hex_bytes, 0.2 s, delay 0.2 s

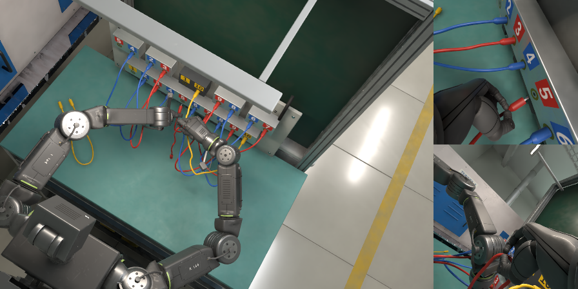R 55 1414 627, -58 68 45, -50 -73 46, 0, tips 14 31 91, 16 45 91, 5 38 53, -8 36 47, -18 35 43. L 61 1599 754, 77 60 23, 64 -68 -37, 0, tips 14 -31 91, 16 -44 93, 5 -38 52, -9 -37 47, -18 -35 42. Base. Camera 1710, 12 92 37, 99 -13 0

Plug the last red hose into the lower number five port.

800800800800800800FFF80080080080080080080080080080080080080080080082D8257C9800800800FFF800800800800800800800800800800800800800800800800800800
